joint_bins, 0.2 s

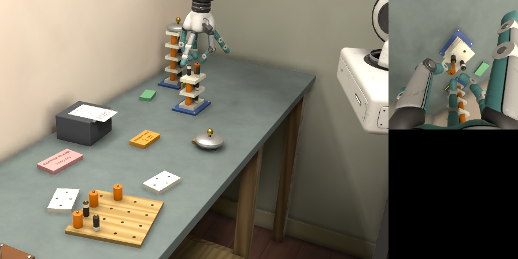R joints 47 56 68 1 55 -12, 525 -492 167, 2 0 -100, 81 -58 2, 27, tips 0 -21 146, 111 -36 131, 13 18 147, -13 17 146, -109 -35 132. Torso joints 778. Camera 437 1116 673, 5 -90 -43, -100 -8 5

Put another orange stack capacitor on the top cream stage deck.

118 114 149 128 121 133 45 128 127 129 129 128 127 128 128 128 128 128 128 127 128 127 128
